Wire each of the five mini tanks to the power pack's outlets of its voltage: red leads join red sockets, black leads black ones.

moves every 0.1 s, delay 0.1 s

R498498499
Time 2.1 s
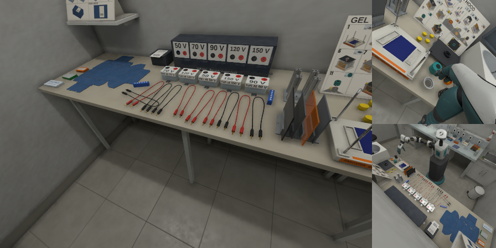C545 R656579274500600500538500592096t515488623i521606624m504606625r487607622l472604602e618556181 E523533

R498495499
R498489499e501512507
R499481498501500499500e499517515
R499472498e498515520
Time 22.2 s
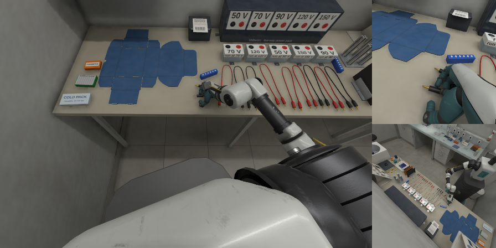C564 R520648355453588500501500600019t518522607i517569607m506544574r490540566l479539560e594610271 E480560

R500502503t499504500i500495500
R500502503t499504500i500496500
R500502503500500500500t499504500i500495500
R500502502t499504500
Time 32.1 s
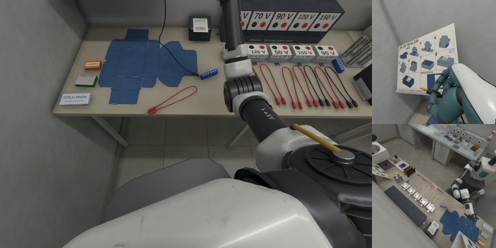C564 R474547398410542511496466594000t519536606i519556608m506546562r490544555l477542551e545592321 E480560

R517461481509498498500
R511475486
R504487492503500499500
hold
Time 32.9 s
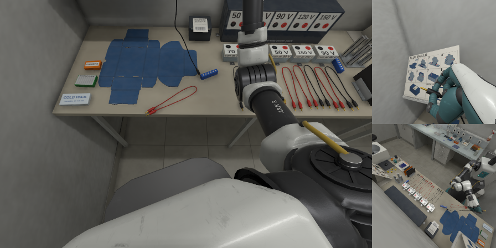C564 R480531391411543512491457590000t519536606i519556608m506546562r490544555l477542551e550586324 E480560

hold
hold
hold
hold
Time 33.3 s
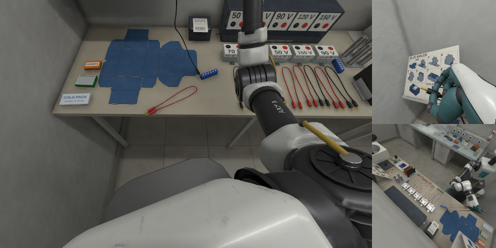C564 R481531391411543512491457590000t519536606i519556608m506546562r490544555l477542551e551586324 E480560

hold
R499496498
R500490498501500500500e501492499
R500481497e501484498
R500473497e500475497
R499469497e499471498
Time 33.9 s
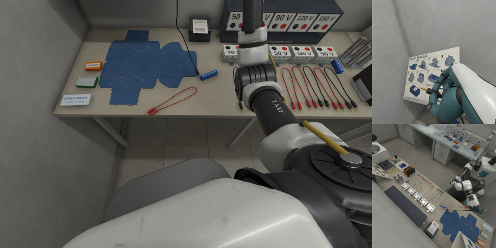C564 R480530391410543512491456589000t519536606i519556608m506546562r490544555l477542551e550584324 E480560

R499470498e499471498
R499473499e500473497
R499477499e501475496
R499476499e501475496
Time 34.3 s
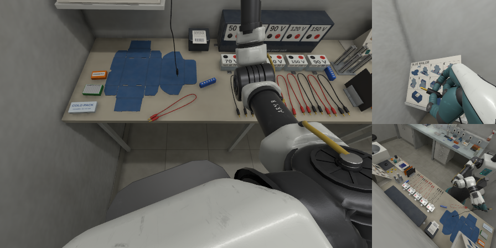C563 R479529394411543512491456589000t519536606i519556608m506546562r490544555l477542551e548584327 E480560

R499475499e501475497
R499475499e500475497
R499476499e501475498
R499476499e501476497
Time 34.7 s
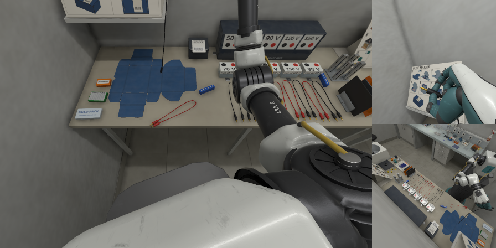C561 R478530396411543512491456589000t519536606i519556608m506546562r490544555l477542551e547583328 E480560

R499478499e501477497
R499483499e502481496
R499489498e502487497
hold
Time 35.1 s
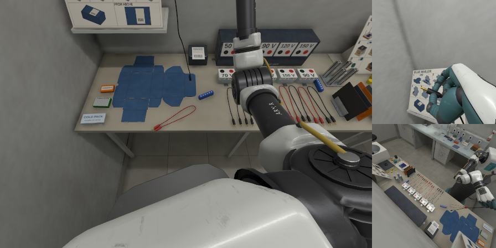C561 R478531398411543512491456589000t519536606i519556608m506546562r490544555l477542551e547585328 E480560

R499499498
hold
hold
hold
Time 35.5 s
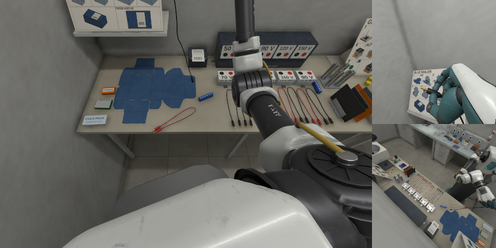C561 R478533398411543512491456589000t519536606i519556608m506546562r490544555l477542551e547586327 E480560

Rt504527480i508472472
hold
hold
hold
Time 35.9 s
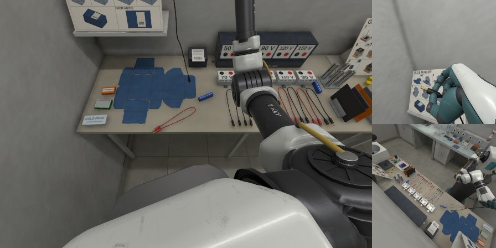C561 R478533398411543512491456589000t519536606i519556608m506546562r490544555l477542551e547586327 E480560

hold
hold
hold
hold
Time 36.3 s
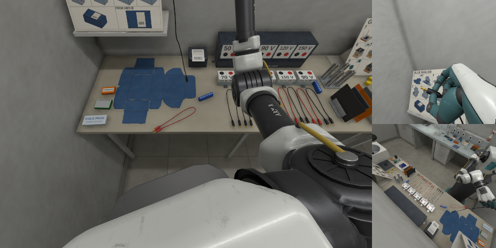C561 R478533398411543512491456589000t519536606i519556608m506546562r490544555l477542551e547586327 E480560

hold
hold
hold
hold
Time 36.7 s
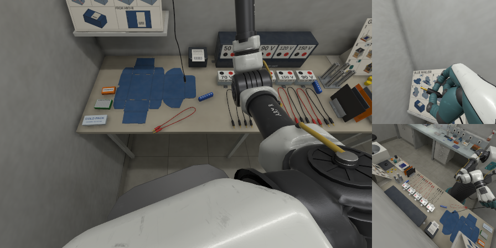C561 R478533398411543512491456589000t519536606i519556608m506546562r490544555l477542551e547586327 E480560

hold
hold
hold
hold
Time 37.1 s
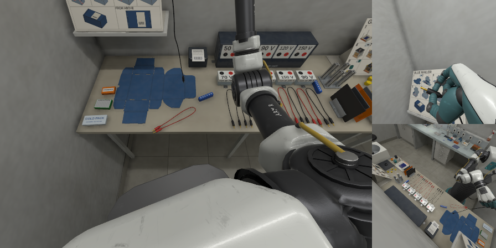C561 R478533398411543512491456589000t519536606i519556608m506546562r490544555l477542551e547586327 E480560

hold
hold
hold
hold
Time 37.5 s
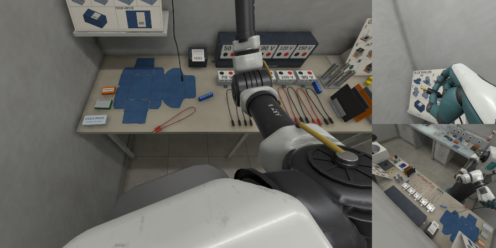C561 R478533398411543512491456589000t519536606i519556608m506546562r490544555l477542551e547586327 E480560

hold
hold
hold
hold
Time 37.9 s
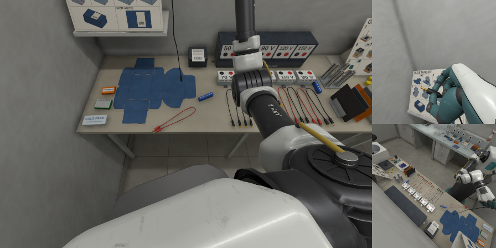C561 R478533398411543512491456589000t519536606i519556608m506546562r490544555l477542551e547586327 E480560

Rt503527481i508472471
hold
hold
hold
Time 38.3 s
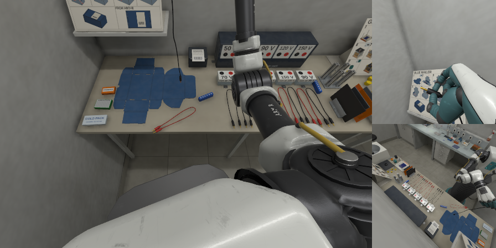C561 R478533398411543512491456589000t518537606i519556608m506546562r490544555l477542551e547586327 E480560

hold
hold
hold
hold
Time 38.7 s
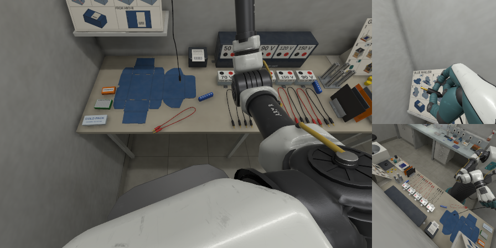C561 R478533398411543512491456589000t518537606i518556608m506546562r490544555l477542551e547586327 E480560

hold
hold
hold
hold
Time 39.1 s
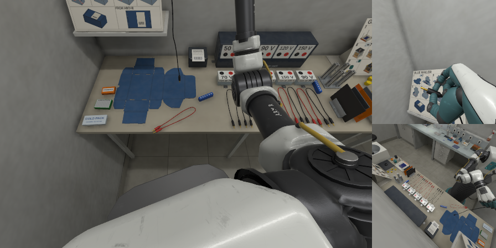C561 R478533398411543512491456589000t518537606i518556608m506546562r490544555l477542551e547586327 E480560

hold
hold
hold
hold
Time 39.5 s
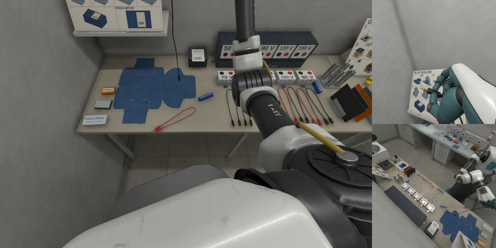C561 R478533398411543512491456589000t518537606i518556608m506546562r490544555l477542551e547586327 E480560

hold
hold
hold
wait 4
R499498495
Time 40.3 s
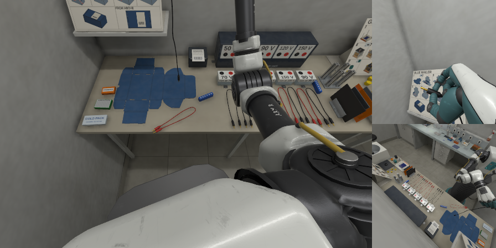C561 R478533398411543512491456589000t518537606i518556608m506546562r490544555l477542551e547586327 E480560

R500498491501499499500t504526482i508471470
R501499486502498498500
R503500483502497498500
R505501480501496497500
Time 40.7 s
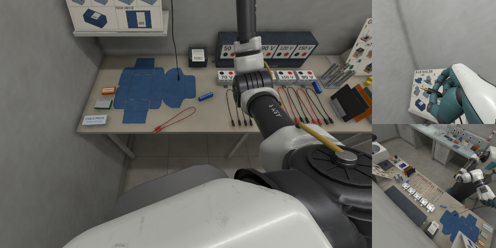C561 R478533395411544511489455589000t518537606i519556608m506546562r490544555l477542551e548586327 E480560

R507501477501495496500
R509503474500494495500
R512504472498492495500
R515505470496491494500
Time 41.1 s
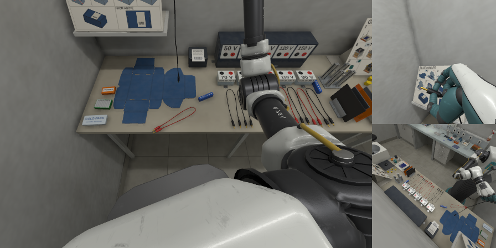C561 R482535386413548506481455587000t518537606i519557608m506546562r490544555l477542551e553588326 E480560

R517505467495489493500
R520507464494488492500t503523485i507472473
R522508462493487491500t503525483i508471470
R524508462492487491500
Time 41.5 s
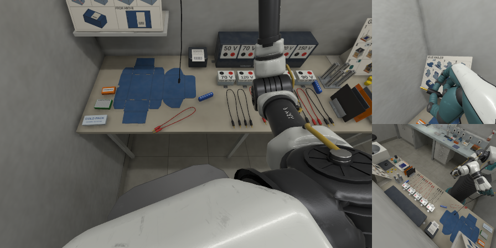C561 R489538374417556491466464587000t518537606i519556608m506546562r490544555l477542551e561587324 E480560

R525507461492486490500t504526483
R526507462492486490500
R526507463492487490500
R524507465493488491500
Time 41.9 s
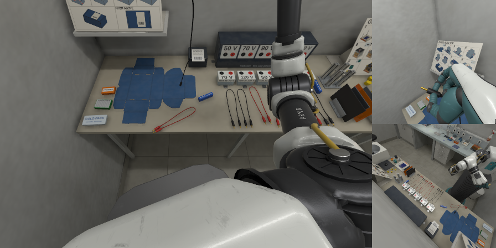C561 R499542359428563471448478582000t518537606i519557608m506546562r490544555l477542551e571585322 E480560

R522506467494489491500
R520506471495491491500
R518505473497492492500
R515504476498494492500
